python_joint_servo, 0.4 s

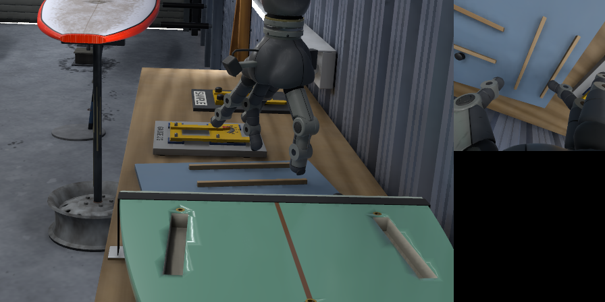R joints -26 52 -2 95 -5 39 -110, 586 246 66, -1 2 -100, -50 86 2, 89, tips 0 -64 176, 30 124 158, 0 49 177, -30 124 157. Torso joints 873. Camera 467 -882 414, 4 95 -30, 100 -3 5
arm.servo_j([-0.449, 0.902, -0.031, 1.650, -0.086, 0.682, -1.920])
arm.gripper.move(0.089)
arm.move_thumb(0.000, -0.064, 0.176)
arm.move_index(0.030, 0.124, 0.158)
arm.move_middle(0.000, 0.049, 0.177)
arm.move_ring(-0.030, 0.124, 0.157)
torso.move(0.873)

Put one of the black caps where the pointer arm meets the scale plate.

arm.servo_j([-0.248, 0.948, 0.042, 1.573, -0.194, 0.739, -2.226])
arm.gripper.move(0.056)
arm.move_thumb(0.000, -0.049, 0.176)
arm.move_index(0.030, 0.125, 0.157)
arm.move_middle(0.000, 0.029, 0.160)
